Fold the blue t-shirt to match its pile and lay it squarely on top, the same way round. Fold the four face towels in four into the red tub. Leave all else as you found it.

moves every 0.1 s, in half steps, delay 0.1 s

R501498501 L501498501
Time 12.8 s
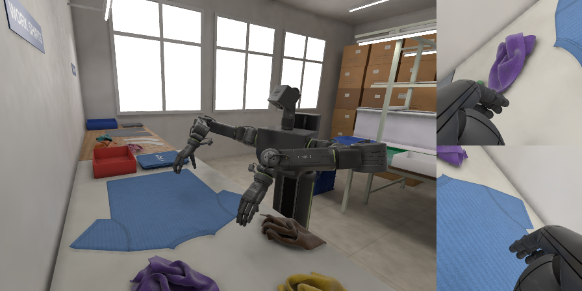C513 R465587487500600500429500429081t513490603i518589604m503590605r489590602l476588586e480545580 L528597410500600500571500571081t513510603i518411604m503410605r489410602l476412586e619543408

R503496500 L501496501
R503488500e500490497 L501490501e497492500
R503478500e500480497 L503480500e499482499
R501466501e499468499 L503468500e499468499
R501456501e499456499 L503456500e499458499
R501446501e500446497 L501446501e497448500
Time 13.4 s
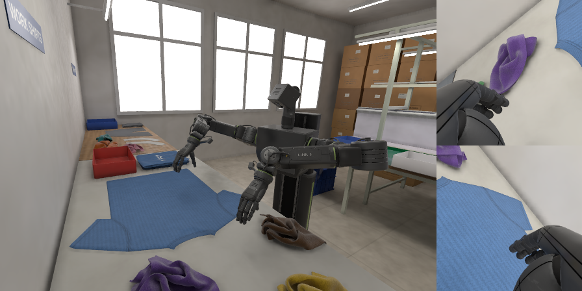C513 R465583487500600500429500429081t513490603i518589604m503590605r489590602l476588586e479540580 L528593410500600500571500571081t513510603i518411604m503410605r489410602l476412586e619538408

R503436500e500442497 L501436501e499442501
R503432500e500442497 L501432501e499442501
R503436500e500444497 L503434500e500444500
R501442501e500446497 L503440500e500446500
R501448501e499448499 L503446500e499448499
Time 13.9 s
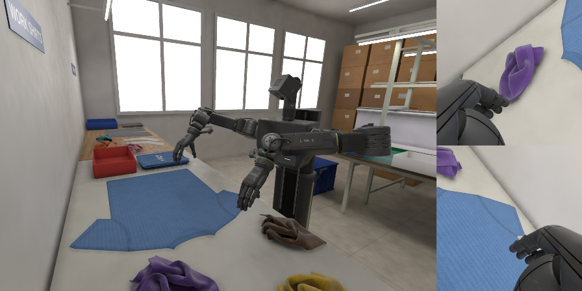C513 R465570487500600500429500429081t513490603i518589604m503590605r489590602l476588586e480529580 L528581410500600500571500571081t513510603i518411604m503410605r489410602l476412586e619527408

R501446501e499446499 L501446501e497446500
R503444503e499444499 L501444501e497446500
R504440501e500442497 L501442501e497444500
R504442501e500444497 L501444501e497446500
R503446500e498446496 L501446501e497448500
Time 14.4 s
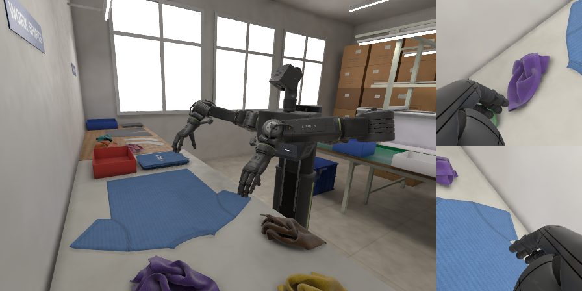C513 R465558487500600500429500429081t513490603i518589604m503590605r489590602l476588586e480517580 L528569410500600500571500571081t513510603i518411604m503410605r489410602l476412586e619515408

R501446501e500446497 L501444501e497446500
R501446501e500446497 L503444500e500448500
R501450501e500450497 L504450501e500450500
R503450500e498452496 L504452501e499452499
R503448500e498448496 L503450503e497450500
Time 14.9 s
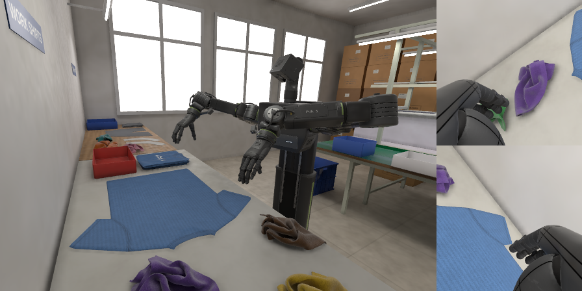C513 R465549487500600500429500429081t513490603i518589604m503590605r489590602l476588586e480507580 L528559410500600500571500571081t513510603i518411604m503410605r489410602l476412586e619505408

R503444500e500446497 L501446501e497448500
R501446501e500448497 L501446501e497450500
R503450503e499450499 L503450500e497452500
R503448503e499448499 L503448500e499450499
R504444501e500444497 L503444500e497444500
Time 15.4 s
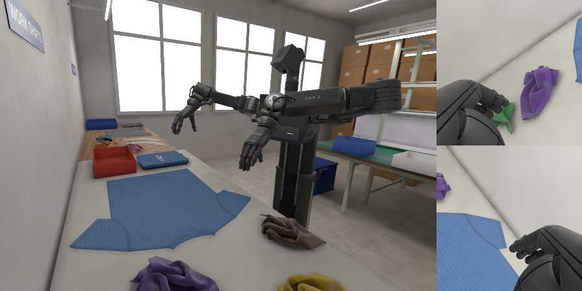C513 R465538487500600500429500429081t513490603i518589604m503590605r489590602l476588586e480496580 L528549410500600500571500571081t513510603i518411604m503410605r489410602l476412586e619495408

R503444500e498446496 L501444501e497446500
R503444500e498446496 L501444501e497446500
R503444500e498446496 L501444501e497446500
R501446501e500446497 L503446500e497448500
R501454501e500450497 L504454501e499452499
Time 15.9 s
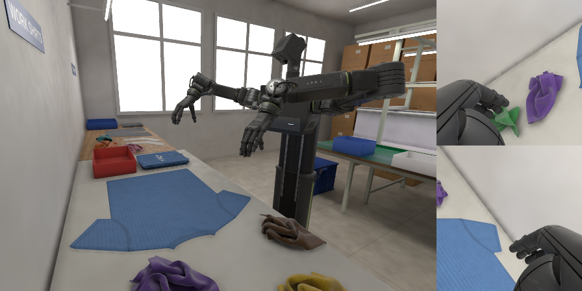C513 R465527487500600500429500429081t513490603i518589604m503590605r489590602l476588586e480485580 L528538410500600500571500571081t513510603i518411604m503410605r489410602l476412586e619483408

R501464501e499456499 L504466501e497460497
R503476500e497470497 L503478503e494472500
R503488500 L501488501
hold
hold
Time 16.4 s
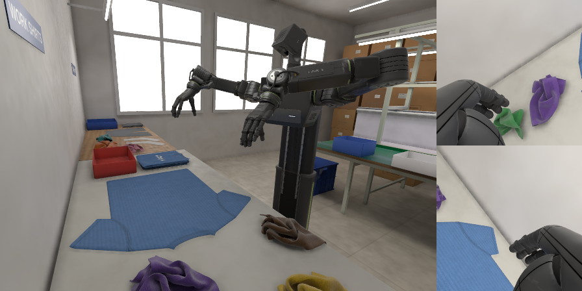C513 R465522487500600500429500429081t513490603i518589604m503590605r489590602l476588586e479480580 L528532410500600500571500571081t513510603i518411604m503410605r489410602l476412586e619478408

hold
hold
R495504534500512500500
R486512567500522500500
R478520595500532500500
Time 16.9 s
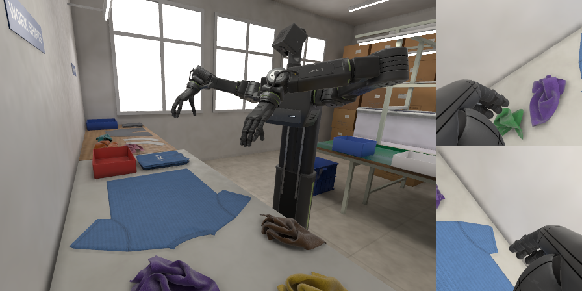C513 R464522491500600500426500433081t513490603i518589604m503590605r489590602l476588586e480481584 L528532410500600500571500571081t513510603i518411604m503410605r489410602l476412586e619478408

R475522604500534500500
R475522607500536500500
R475522604500536500500
R475522604501536501500
R475522601501536501500
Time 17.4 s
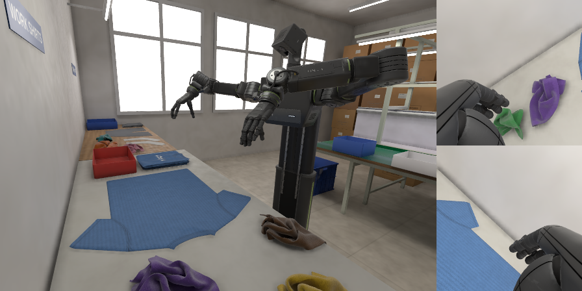C513 R458527512500600499412500453081t513490603i518589604m503590605r489590602l476588586e487490599 L528532410500600500571500571081t513510603i518411604m503410605r489410602l476412586e619478408

R478520595501534501500
R481520587500530500500
R482518582501528499500
R481518587501530499500e542514543 Le497502500
R478520595503534500500e545508546
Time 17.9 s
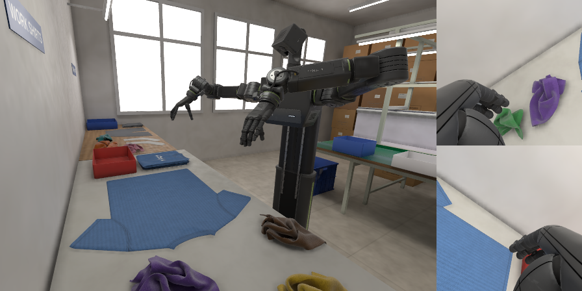C513 R453532532501600499403500476081t513490603i518589604m503590605r489590602l476588586e496497610 L528532410500600500571500571081t513510603i518411604m503410605r489410602l476412586e619478408

R475522601501536501500e549500547
R475522604501536501500e550494546
R475522604501536501500e548488540
R475522604500536500500e547480537
R475522604500536500500e547474532 Le496498502
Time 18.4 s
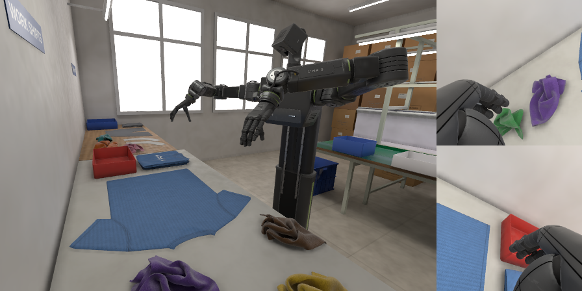C513 R448537551500600500400500498081t513490603i518589604m503590605r489590602l476588586e507496620 L528532410500600500571500571081t513510603i518411604m503410605r489410602l476412586e619478408

R475520604501536501500e544468529
R475520604501536501500e537462519
R477520602501536501500e531454513
R477522602500536500500e527464512
R477520602501536501500e523476511
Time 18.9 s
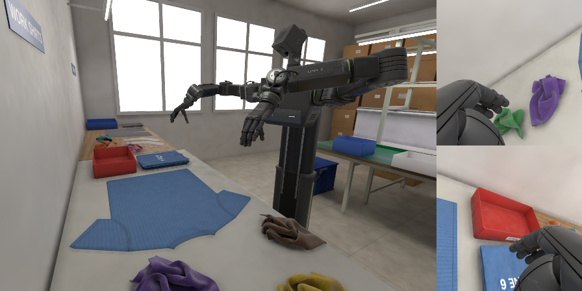C513 R442542574500600499403501526081t513490603i518589604m503590605r489590602l476588586e515488624 L528532410500600500571500571081t513510603i518411604m503410605r489410602l476412586e618478408

R477520602501536501500e521484509
R479520591501532501500e516490507
R487512560e504500501
R495504528e500502500
R502500510
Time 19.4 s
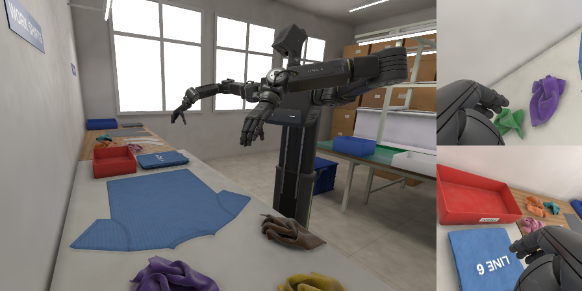C513 R438545588500600500409500542081t513490603i518589604m503590605r489590602l476588586e518486626 L528532410500600500571500571081t513510603i518411604m503410605r489410602l476412586e618477408

hold
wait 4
R506496500
hold
hold
hold
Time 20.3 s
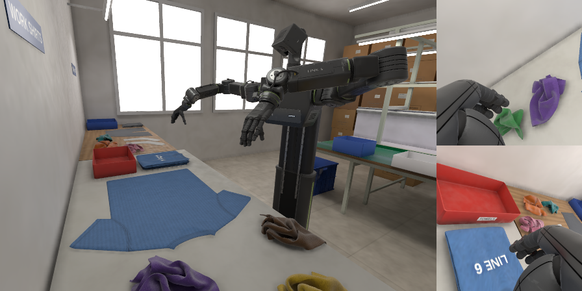C513 R438545588500600500409500542081t513490603i518589604m503590605r489590602l476588586e519486626 L528532410500600500571500571081t513510603i518411604m503410605r489410602l476412586e618477408

hold
B501496498
B502488493
B504477487
B505466481
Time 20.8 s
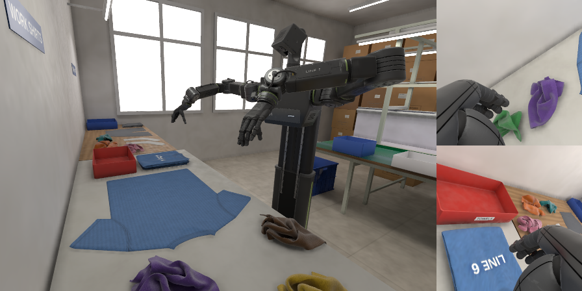C513 R437544593499600501410499543081t513490603i518589604m503590605r489590602l476588586e517486630 L523532413500600501572500569081t513510603i518411604m503410605r489410602l476412586e612477410

B506457476
B507450472
B508444469
L504498501 B509441467
B509440466
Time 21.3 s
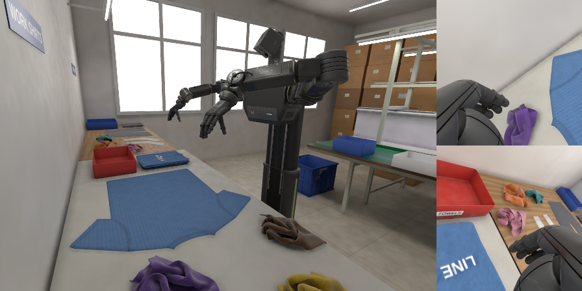C513 R421545631500600500415500553081t513490603i518589604m503590605r489590602l476588586e506486655 L486532442500600500579500561081t513510603i518411604m503410605r489410602l476412586e579477426

B508441466
B508444468
B507449471
B507455475
B506463480
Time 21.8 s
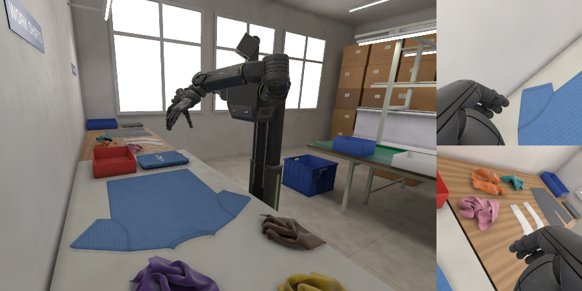C513 R411545664500600500421500561081t513490603i518589604m503590605r489590602l476588586e498486682 L457532470500600500585500553081t513510603i518411604m503410605r489410602l476412586e546477446

R506494494 B504473485
B502484491
hold
hold
hold
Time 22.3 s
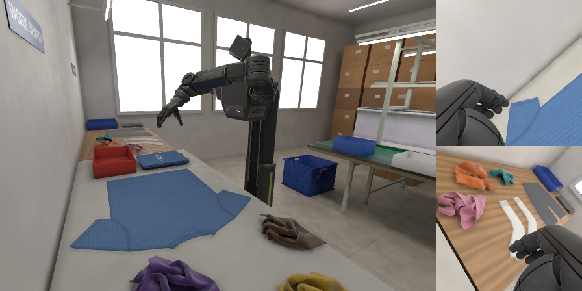C513 R409545674500600500423500564081t513490603i518589604m503590605r489590602l476588586e497486689 L450532478500600500587500550081t513510603i518411604m503410605r489410602l476412586e537478453

hold
hold
hold
hold
hold
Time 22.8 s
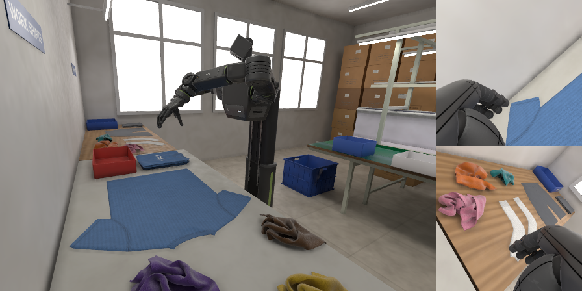C513 R409545674500600500423500564081t513490603i518589604m503590605r489590602l476588586e496486689 L450532479500600500587500550081t513510603i518411604m503410605r489410602l476412586e536477453

hold
hold
hold
hold
hold
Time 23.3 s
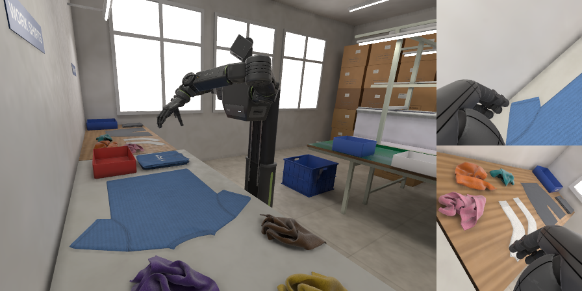C513 R409545674500600500423500564081t513490603i518589604m503590605r489590602l476588586e496486689 L450532478500600500586500550081t513510603i518411604m503410605r489410602l476412586e537477453

R517520488500494500500t500501500i500499500r500499500l500499500 L521532495t500499500i500501500r500501500l500501501
R532542475500486500500t500507502i500496501m500498500r500497500l500498501 L541566489t500493502i500504501m500502500r500503500l500502501
R543560464500480500500t500502501i500498501r500498500l500499501 L559592487t500498501i500502501r500502500l500501501
R547564457500478500500t500502501i500498501m500496500r500497500l500497502 L565598487t500498501i500502501m500504500r500503500l500502501
R547566454500478500500l500498501 L568598490e543546481
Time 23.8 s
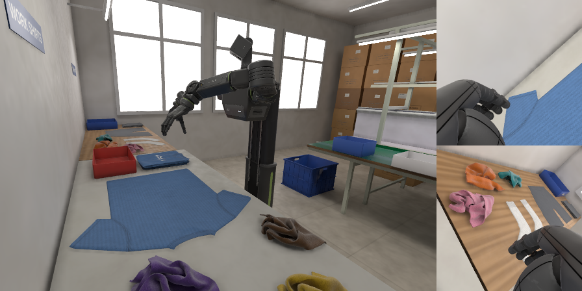C513 R415554668500600501417499555081t513493604i518586605m503587605r490587602l476585587e498486690 L458546476500600500586500550081t513507604i518414605m503413605r490413602l477415587e542484450

R544566451500478500500t500502500i500497500r500498500l500499500 L568598493t500498500i500503500r500502500e539542485
R543566447499478499500t500504501i500499500r500498500l500499500 L569596497500502500500t500496501i500501500r500502500l500501500
R543566444499478499500t500513502i500494501m500497500r500497500l500499500 L572592500t500487502i500506501m500504500r500503500
R543564441499478499500t500502500i500499500m500499500 L574590501t500498500i500501500m500501500r500503500
R544564437500478500500t500510501i500494501m500497500r500497500e479520499 L574586501t500490501i500506501m500503500r500504500l499500500
